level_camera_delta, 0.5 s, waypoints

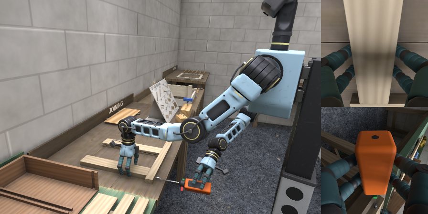R 185 585 742, -48 55 -68, -16 -82 -55, 34, tips 18 -24 129, 19 26 131, -19 26 130, -19 -25 130. L -123 579 842, 0 100 0, 28 0 96, 52, tips 19 32 130, 19 -36 131, -19 -35 131, -19 33 131. Base. Camera 1376, 1 31 95, 100 -4 0

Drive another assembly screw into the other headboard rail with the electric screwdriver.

R499500502500500500485t500539477i500445455m500445456r500553457 L500499501500500500485t499457479i500561458m500561459r500441460 B500500500
